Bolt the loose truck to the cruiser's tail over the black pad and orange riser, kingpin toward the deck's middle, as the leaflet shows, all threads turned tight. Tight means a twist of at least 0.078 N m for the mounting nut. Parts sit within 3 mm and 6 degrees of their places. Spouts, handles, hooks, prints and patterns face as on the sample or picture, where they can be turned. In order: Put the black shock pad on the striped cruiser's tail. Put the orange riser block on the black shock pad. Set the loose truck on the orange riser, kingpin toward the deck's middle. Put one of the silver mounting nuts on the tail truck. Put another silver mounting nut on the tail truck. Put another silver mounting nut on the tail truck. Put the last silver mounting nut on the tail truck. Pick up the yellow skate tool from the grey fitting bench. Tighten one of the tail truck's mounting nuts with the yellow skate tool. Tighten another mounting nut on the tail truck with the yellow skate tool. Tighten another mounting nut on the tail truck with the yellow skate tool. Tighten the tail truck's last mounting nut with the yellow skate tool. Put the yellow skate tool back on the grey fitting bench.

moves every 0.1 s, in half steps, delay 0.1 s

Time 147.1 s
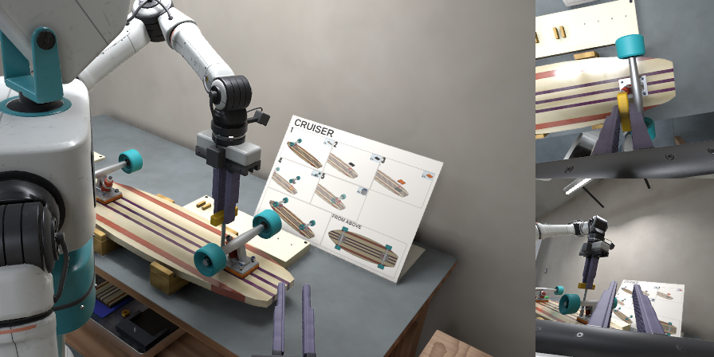C526 R522639430501463593600500499030e449661349 L489643487500600500574501432017e445555544

L500500500499560501500
L500500500499534499500
L500500500499512499500
hold
hold
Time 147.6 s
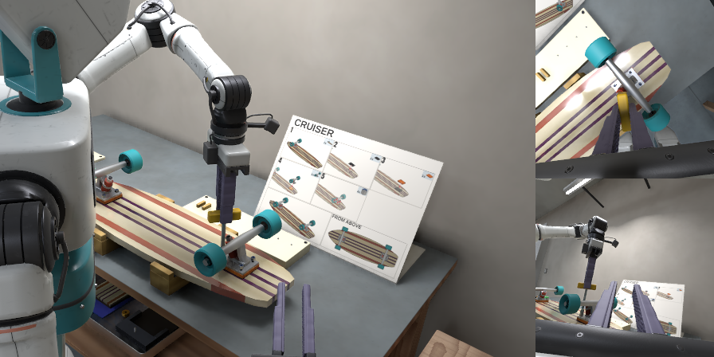C526 R522639430501463593600500499030e449661349 L489643487500600500537500407017e445558546

L500500500500522500500
L500500500500548500500
L500500500500570500500
L500500500500582500500e502514506
L500500500500586500500
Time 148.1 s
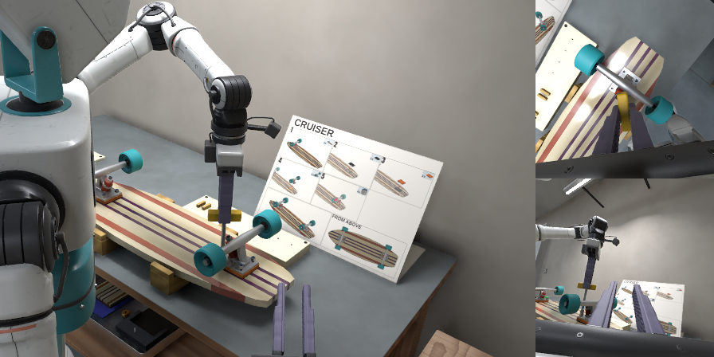C526 R522639430501463593600500499030e449661349 L489643487500600500506500400017e446560547

L500500500499588501500
L500500500499590501500
L500500500500588500500e502514506
L500500500500576500500
L500500500499560501500
